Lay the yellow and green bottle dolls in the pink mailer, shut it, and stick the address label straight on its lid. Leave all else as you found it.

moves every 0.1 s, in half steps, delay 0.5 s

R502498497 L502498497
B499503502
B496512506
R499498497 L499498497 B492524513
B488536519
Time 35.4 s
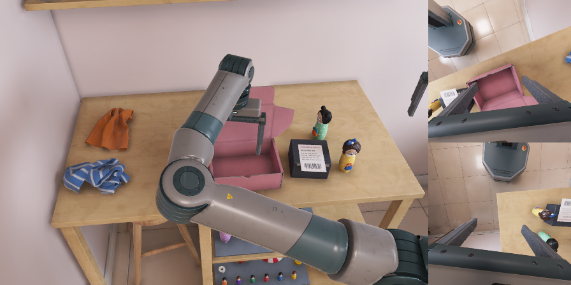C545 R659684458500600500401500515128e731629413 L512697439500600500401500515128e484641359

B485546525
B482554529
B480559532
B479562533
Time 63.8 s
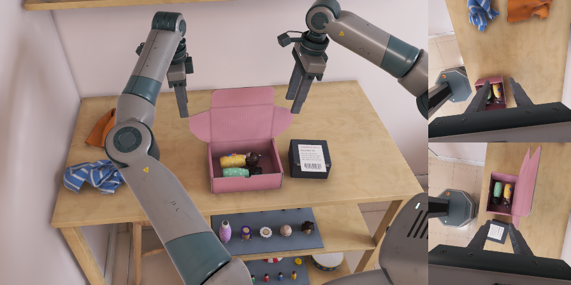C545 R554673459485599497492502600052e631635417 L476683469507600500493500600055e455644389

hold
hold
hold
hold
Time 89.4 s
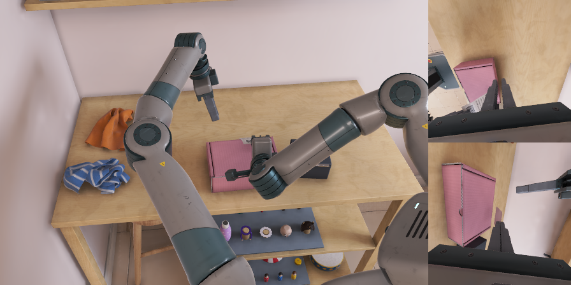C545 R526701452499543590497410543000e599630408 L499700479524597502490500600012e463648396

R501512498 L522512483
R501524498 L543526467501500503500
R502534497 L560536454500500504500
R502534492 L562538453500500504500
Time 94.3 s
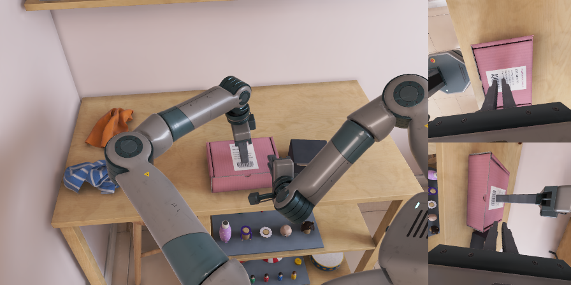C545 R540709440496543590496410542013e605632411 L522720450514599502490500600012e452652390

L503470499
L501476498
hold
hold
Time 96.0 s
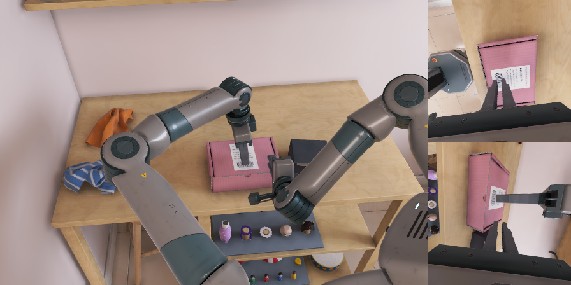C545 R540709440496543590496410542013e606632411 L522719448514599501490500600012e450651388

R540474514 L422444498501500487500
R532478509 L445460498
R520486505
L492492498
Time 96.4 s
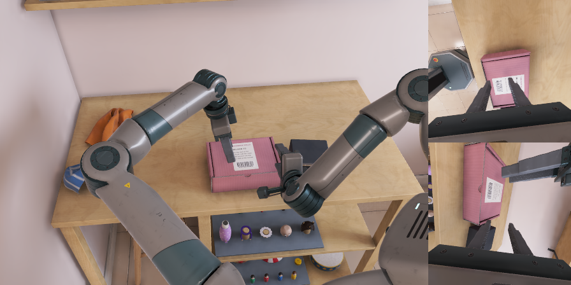C545 R546705442496543590496410542051e612629412 L508710449522597503490500600050e441650380

L499498497500500500500
L501498498
hold
hold
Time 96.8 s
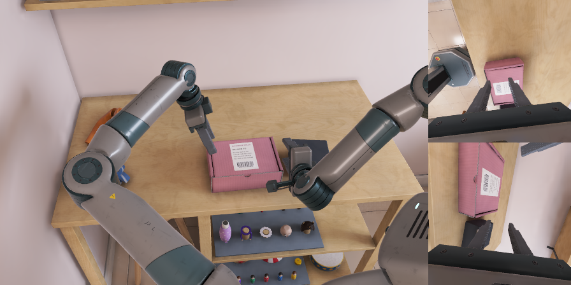C545 R552702445496543590496410542051e619626412 L495701449530595503490500600050e435651373

hold
hold
hold
hold
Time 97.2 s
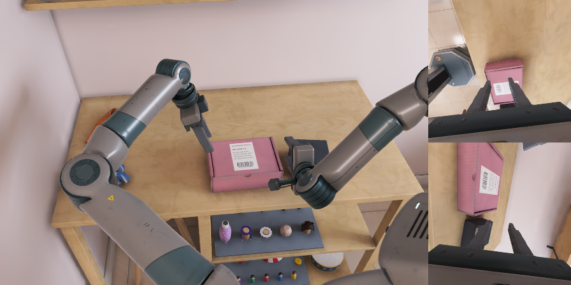C545 R552701445496543590496410543051e620626412 L494700449530595503490500600050e435651373

hold
hold
hold
hold
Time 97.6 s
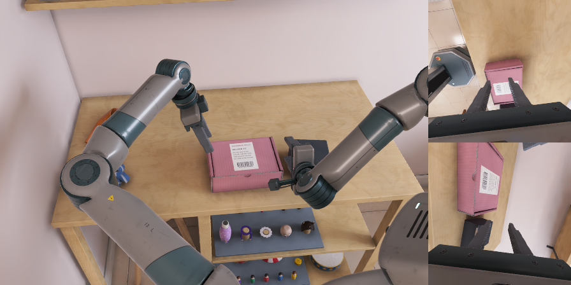C545 R552701445496543590496410542051e620626412 L494700449530595503490500600050e435651373

hold
hold
hold
hold
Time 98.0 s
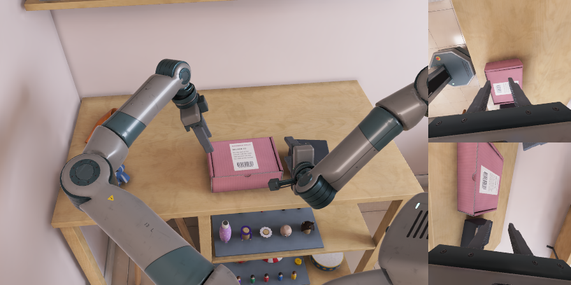C545 R552701445496543590496410542051e620626412 L494701449530595503490500600050e435651373

done
